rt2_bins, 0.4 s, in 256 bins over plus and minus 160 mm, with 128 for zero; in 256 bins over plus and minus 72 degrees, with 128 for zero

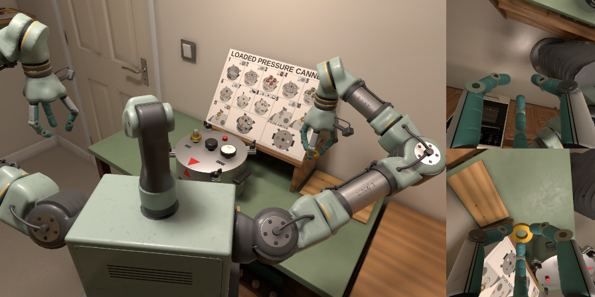R 401 -362 250, 0 0 -100, -12 99 0, 33, tips 0 -23 147, 22 13 146, -21 12 147. L 301 351 329, 0 0 -100, 24 -97 0, 41, tips 0 29 146, 25 -14 146, -25 -14 146. Base. Camera -371 -131 771, 82 4 -57, 8 -100 4

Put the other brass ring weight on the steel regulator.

0 154 201 130 128 128 134 223 128 128 128 128 128 128 128 128 128 128 128 128 128 128 128 180 128 128 128 128 128 128 128 128 128 128 128 128
